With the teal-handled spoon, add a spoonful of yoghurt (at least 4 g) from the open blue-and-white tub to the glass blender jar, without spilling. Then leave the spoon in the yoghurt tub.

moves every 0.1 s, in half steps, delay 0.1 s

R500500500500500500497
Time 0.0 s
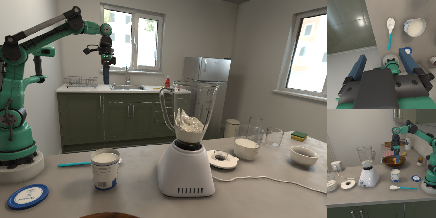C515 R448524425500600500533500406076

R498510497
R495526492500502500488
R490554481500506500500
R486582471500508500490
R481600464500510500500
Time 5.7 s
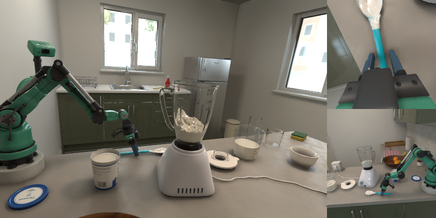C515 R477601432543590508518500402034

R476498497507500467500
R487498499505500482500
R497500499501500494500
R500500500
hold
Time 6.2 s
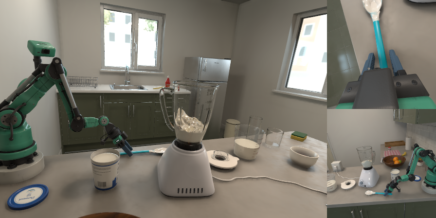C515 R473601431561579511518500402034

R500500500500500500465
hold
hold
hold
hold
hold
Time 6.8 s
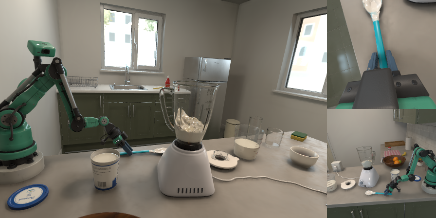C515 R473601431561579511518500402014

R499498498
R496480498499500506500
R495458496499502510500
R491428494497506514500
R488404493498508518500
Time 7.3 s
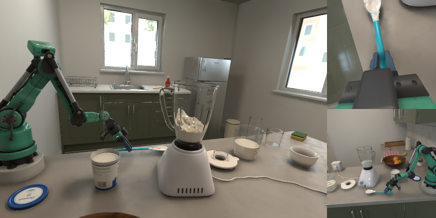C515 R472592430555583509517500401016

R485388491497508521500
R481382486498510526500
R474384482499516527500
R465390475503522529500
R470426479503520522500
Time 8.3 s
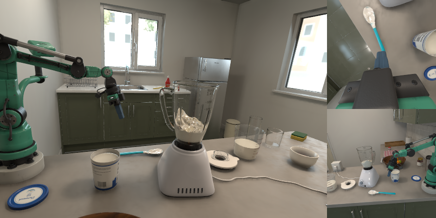C515 R463559425531595502499503400000

R513520506501490483500
R522542512500482471535
R530570516501476461500
R530592516501476461538
R521608510500484474500
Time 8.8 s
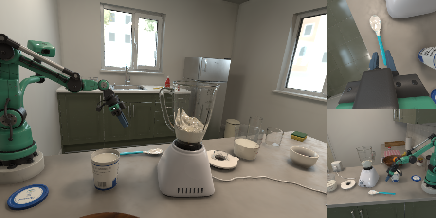C515 R469573428554584509516501401037

R509608506500494488500
R502584503501498497500
R500556500
R499526498
R499508498
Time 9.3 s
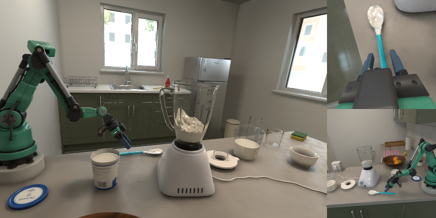C515 R471592428558581511519500402038

hold
R500500500
R500506500
R501522502
R501536502
R500542500
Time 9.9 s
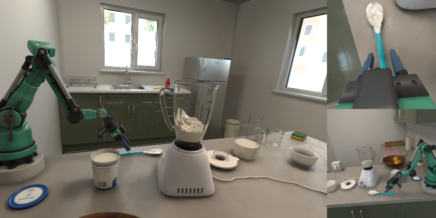C515 R471595429558581511519500402038

R500536500
hold
R500506500
R498500501501500502462
hold
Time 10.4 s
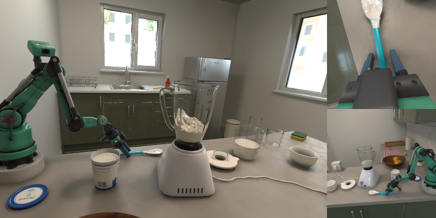C515 R471601429558581511519500402038

hold
hold
hold
hold
hold
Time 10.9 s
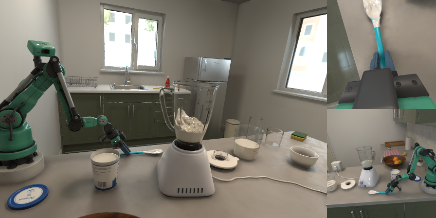C515 R471601429557581511519501402014

hold
R498482497498502504500
R495458496498504508500
R492430496497506514500
R488408493498506518500
R485392491498508523500
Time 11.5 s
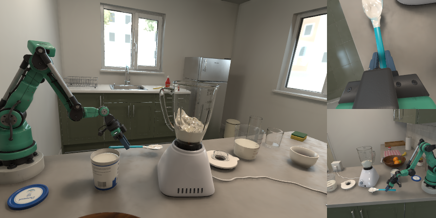C515 R469587428549587508515500401015

R482386488499512524500
R478386481499516527500
R468392473501522531500
R458410461505532533500
R448426450509540535500
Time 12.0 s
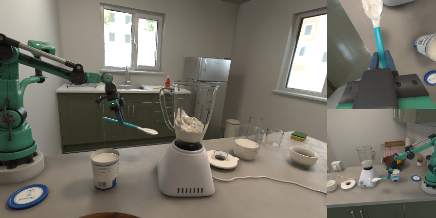C515 R461559421526597502497503400015

R447446444510544534500
R449460440509544532500
R454468437508544531500
R457468435509546532500
R464470435508544531500
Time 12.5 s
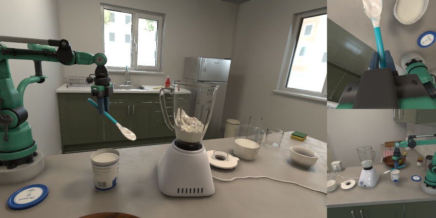C515 R448548405498600507456505411015

R470474436509540528500
R479482449507530522500
R488488467504518514500
R493494483500510507500
hold
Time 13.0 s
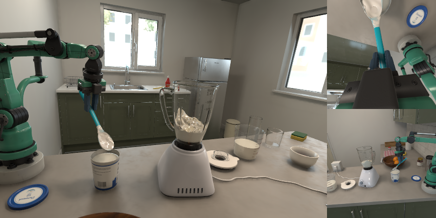C515 R443543394483598515435500424015

hold
hold
R502520499
R503540498498500497500
R503554498497500495500
R503558498
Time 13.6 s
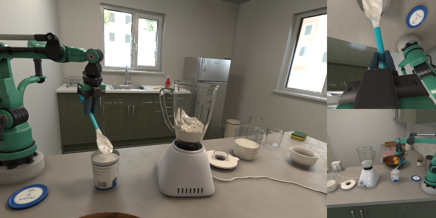C515 R443549394485598513435500424015

R503562498498500497500
R503560498496500493500
R495542503487500484500
R489528509482500476500
R486520512478498474500
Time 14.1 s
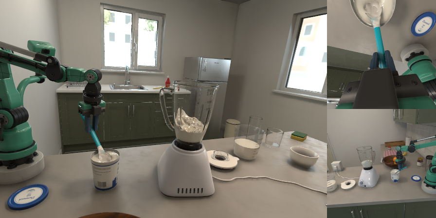C515 R443563394493600506435500424014

R486518512477500472500
R488518510477500472500
R488518510477500472500
R489516509477500472500
R491514508477500472500
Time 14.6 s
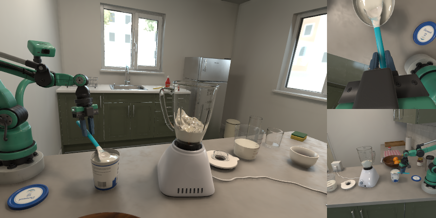C515 R440568397518597485435501424015

R493514504477500472500
R495508503478500474500
R496494505482500476500
R498484504486500483500
R498486501492500491500
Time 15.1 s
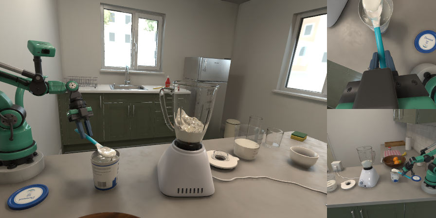C515 R438569398540585467436501424015

hold
hold
hold
hold
hold
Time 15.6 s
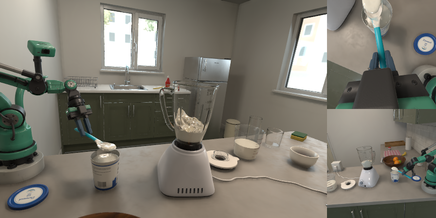C515 R438568398542584465436501424015

hold
hold
R500500500499500498500
hold
hold
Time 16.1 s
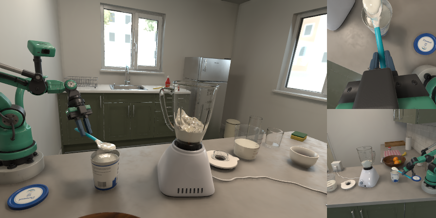C515 R438568398543583465436501424014

hold
hold
hold
hold
hold
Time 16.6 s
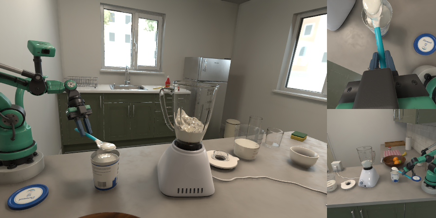C515 R438568398543583465436501424015

hold
hold
hold
hold
hold
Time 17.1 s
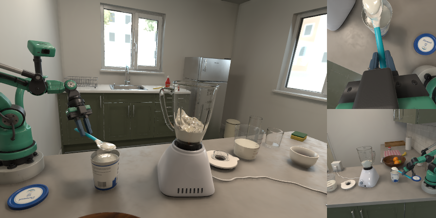C515 R438568398543583465436501424015

hold
hold
hold
hold
hold
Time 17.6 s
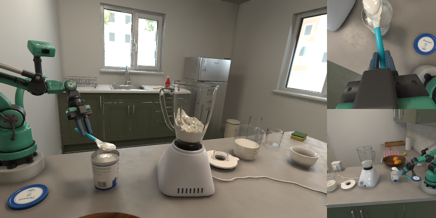C515 R438568398543583465436501424015

hold
hold
hold
hold
hold
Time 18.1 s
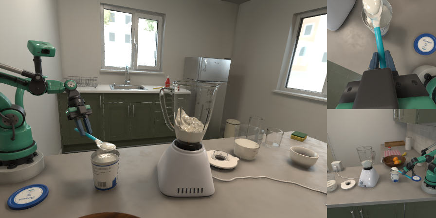C515 R438568398543583465436501424015

hold
R498480497500494500500
R497456492499488498500
R496430486498482497500
R496408483497476495500
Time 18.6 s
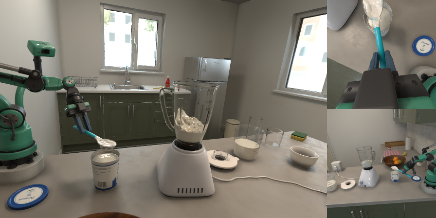C515 R438562397545583467440501420015

R501394480497468495500
R511390481497466495500
R525392484497464495500
R538394485498462497500
R548398485498462497500
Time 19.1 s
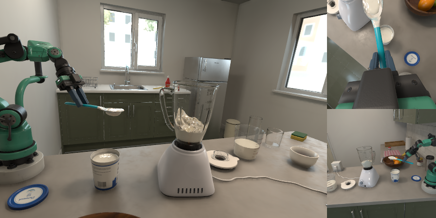C515 R440534393556581481466501406015

R557404489498462497500
R574418489498466497500
R589432490501472497500
R600454492501482497500
R608474496499490496500
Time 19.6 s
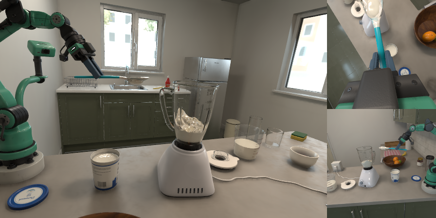C515 R459512390560580498495501400015

R612492499
R609500498
R604502499503500498500
R598502500509500499500
R569500503527498501500
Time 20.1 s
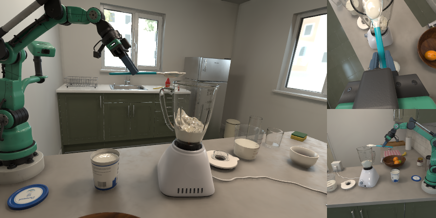C515 R487510389562579501498502400015

R533496502548496504500
R510494501563496504500
R503492501568496505500
R503490501568498505500
R503490501569498507500
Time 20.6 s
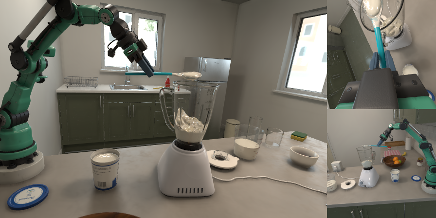C515 R494509389558571540500548412015

R501492502569498507500
R501492502569500507500
R501492502568502505500
R501492502568502505500
R503490501569502507500
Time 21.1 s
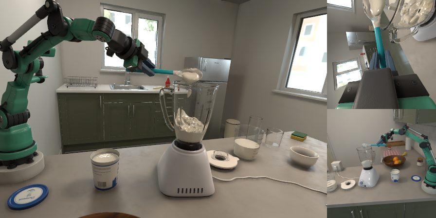C515 R494507389555537575497591458015

R502490499567502507500
R502492499562502507500
R501494497554502505500
R502494499541502504500
R502496499528502503500
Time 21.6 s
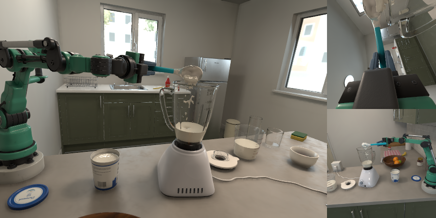C515 R495505389556495583491599512015

hold
R500500500504500499500
hold
R500500500500500500500
hold
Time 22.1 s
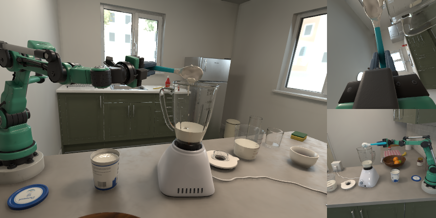C515 R495505389556487582490597522015

hold
hold
hold
hold
hold
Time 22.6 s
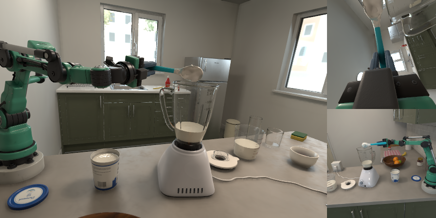C515 R495505389556488582490597521015

hold
hold
hold
hold
hold
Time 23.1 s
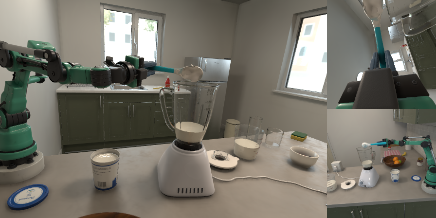C515 R495505389556488582490597521015

hold
hold
R500502500490500499500
R498502501476500497500
R497504502458498494500
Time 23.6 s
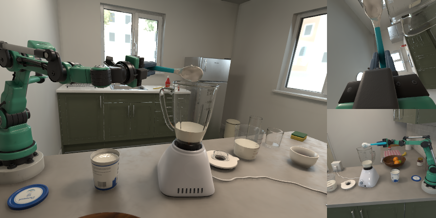C515 R495505389556492582491598516015

R498506504443498494500
R498508501433498493500
R496510501430498491500
R496510501427498491500
R496508501430498491500
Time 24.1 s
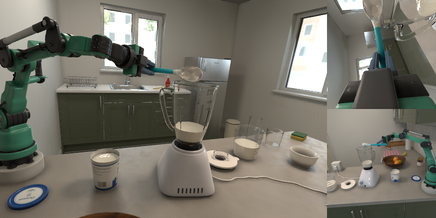C515 R494507389555534576497592461015

R492508498428500492500
R490508499428500492500
R487508499426502493500
R483508499427504495500
R473506499430504496500
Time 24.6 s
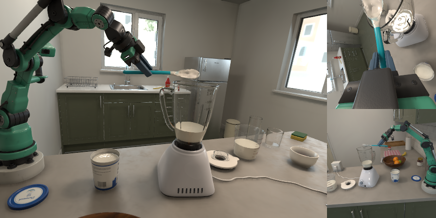C515 R491509389559571540501548412015

R458504499433504496500
R425498499451502501500
R394494498469502508500
R375498496481500515500
R374506490487496523500
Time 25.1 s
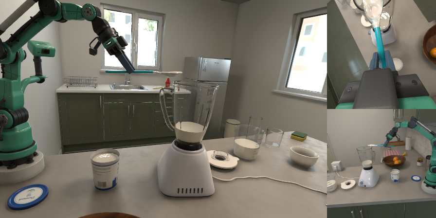C515 R472509389558581504499505400015

R386526479489490538500
R407544468490484550500
R430558462489482555500
R453562461490480557500
R468566461492480558500
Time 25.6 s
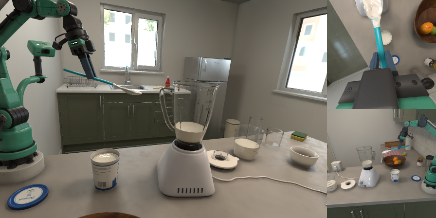C515 R448519382523597499511496401015

R473568463491480556500
R481570467492482553500
R487566473492482550500
R491552479494486538500
R494534487495490525500
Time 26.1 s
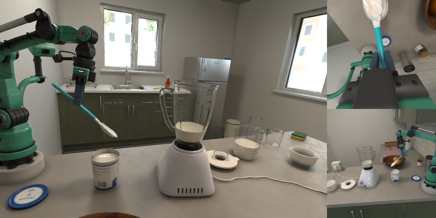C515 R442537374475597492529499404015

R498518494
hold
R500500500500500500500
hold
hold
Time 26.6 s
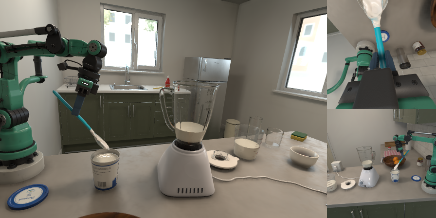C515 R441540373468594489532500405015

hold
hold
hold
hold
hold
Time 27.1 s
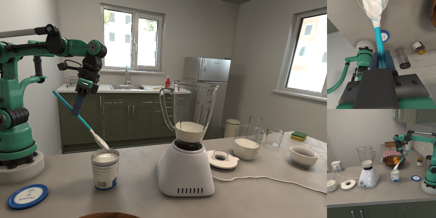C515 R441540373468594489532500405015

R509524503499500506500
R518550505497500509500
R520566506497500509500
R519572507497500509500
R519574507497500507500
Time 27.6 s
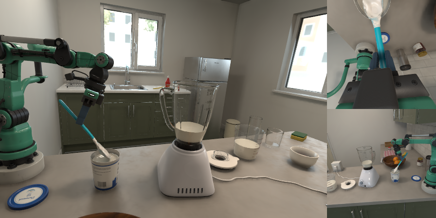C515 R445551373463592488532500405014

R516570506498500504500
R512562504499500503500
R509550503
R507530503
hold
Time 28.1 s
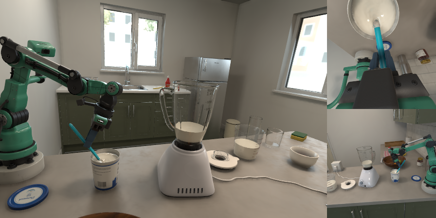C515 R448567375459590486532500405013

R500500500
hold
R500500500
hold
R500500500500500500525
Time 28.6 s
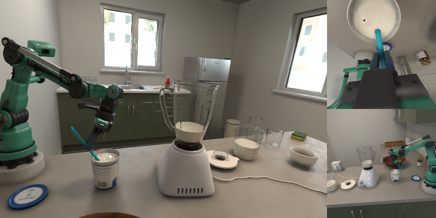C515 R448568375459590486532500405014

hold
hold
hold
hold
hold
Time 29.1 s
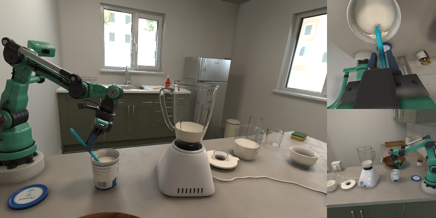C515 R448568375459590486532500405038

R503492501501500497506
R507474503503500491500
R512452504507500481512
R516432506510500475500
R516416506510500472514
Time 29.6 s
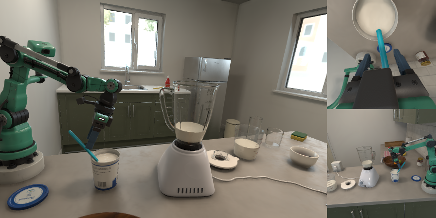C515 R450560375468594489532500405056

R512412504509500470500
R507420503509500473505
R504436502507500478500
R503460501504500488500
hold
